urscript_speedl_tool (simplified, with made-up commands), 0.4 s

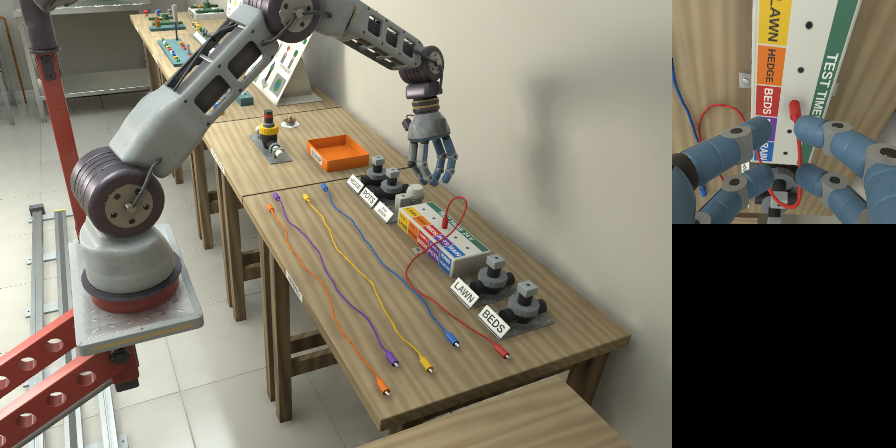R 237 586 1201, 18 94 -28, 85 -1 52, 13, tips 18 -15 147, 18 15 146, -18 15 147, -18 -15 147. Base. Camera 1602, 1 51 86, 100 -2 0

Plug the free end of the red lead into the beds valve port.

speedl(in_tool([-0.106, -0.066, -0.003, -0.25, 0.40, -0.94]), a=5)
rq_move(200)
set_thumb([0.000, -0.008, 0.000])
set_index([0.000, 0.010, 0.000])
set_middle([0.000, 0.010, 0.000])
set_ring([0.000, -0.011, 0.000])
set_base([0.000, 0.000, 0.000])
